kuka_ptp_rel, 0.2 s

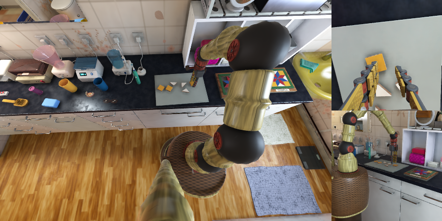R joints -2 11 34 92 -1 42 86, 576 20 66, 0 -1 -100, -99 -11 0, 38. Torso joints 247. Camera 34 197 812, 36 3 -93, 9 -100 0

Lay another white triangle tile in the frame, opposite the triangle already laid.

PTP_REL {A1 -4.78, A2 1.22, A3 -0.28, A4 -1.17, A5 -0.09, A6 0.37, A7 5.27}
